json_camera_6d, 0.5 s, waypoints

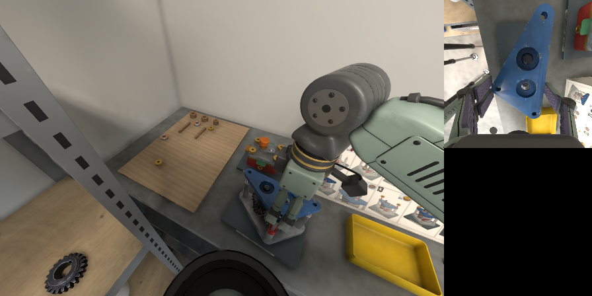R 141 120 363, 0 72 69, 56 -58 60, 90. Base. Head 3 44. Camera 492, 0 -72 -69
{"arm": {"position": [0.141, 0.120, 0.363], "rotation": [-0.830, -0.386, 0.402, 0.557, -0.575, 0.599], "gripper": 0.090}, "base": [0.000, 0.000, 0.000], "head": [0.054, 0.766]}

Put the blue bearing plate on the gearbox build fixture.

{"arm": {"position": [0.141, 0.130, 0.371], "rotation": [-0.830, -0.387, 0.401, 0.557, -0.577, 0.598], "gripper": 0.081}, "base": [0.000, 0.000, 0.000], "head": [0.054, 0.766]}
